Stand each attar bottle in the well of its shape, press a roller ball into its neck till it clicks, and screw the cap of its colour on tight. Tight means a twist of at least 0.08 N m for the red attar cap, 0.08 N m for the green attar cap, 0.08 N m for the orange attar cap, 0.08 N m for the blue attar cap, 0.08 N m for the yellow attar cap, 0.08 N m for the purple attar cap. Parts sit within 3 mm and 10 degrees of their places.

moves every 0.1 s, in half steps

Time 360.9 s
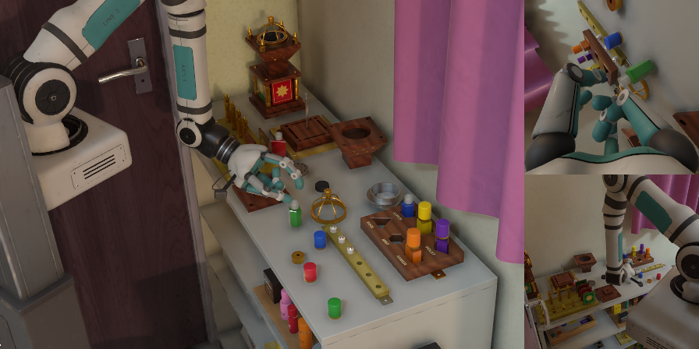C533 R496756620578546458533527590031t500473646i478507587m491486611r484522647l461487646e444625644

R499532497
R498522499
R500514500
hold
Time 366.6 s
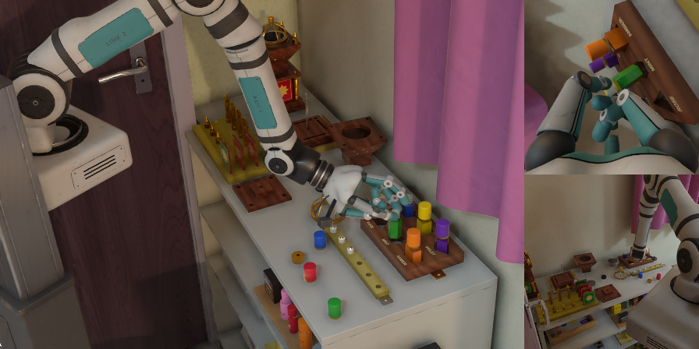C533 R547753593584546473516527595014t500487645i478507587m491486611r492513647l461487646e461628606

R498498499502498501500
R499498497504494499500
R499498496506490496500
R499500496506488494500
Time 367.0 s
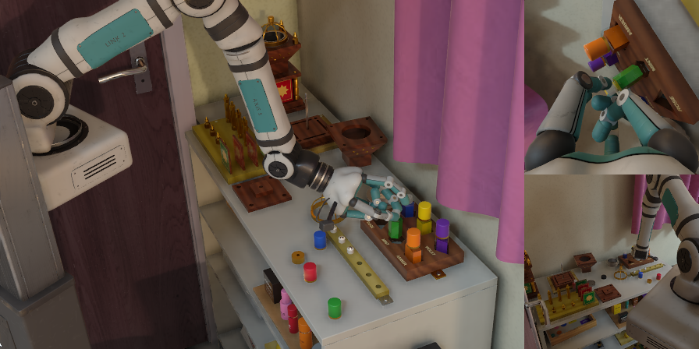C533 R547753593586546479511524596014t500487645i478507587m491486611r492513647l461487646e461627604

R499504496508488494500
R499504496508488494500
R499506497506492496500
R498506499503496499500
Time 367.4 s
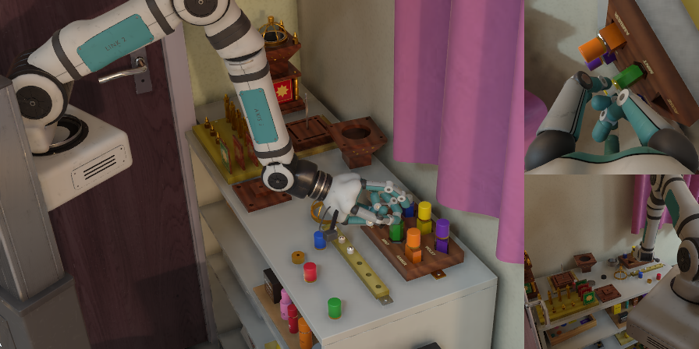C533 R547755593589544487505519598014t500487645i478507587m491486611r492513647l461487646e462629599

R498506499
R496508499
R498508499
R498508499
